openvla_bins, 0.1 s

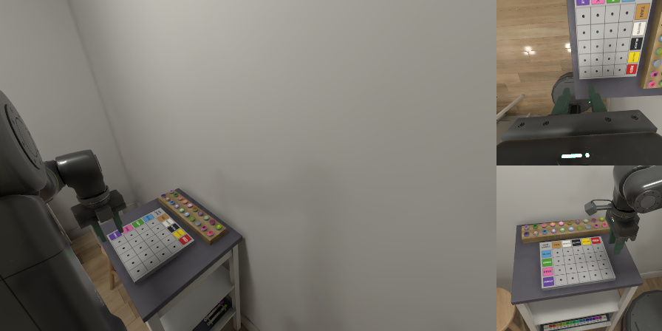R -407 200 601, 0 88 48, 66 -36 66, 35. Camera 685, 0 -87 -49

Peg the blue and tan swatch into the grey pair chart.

131 126 134 128 128 128 82
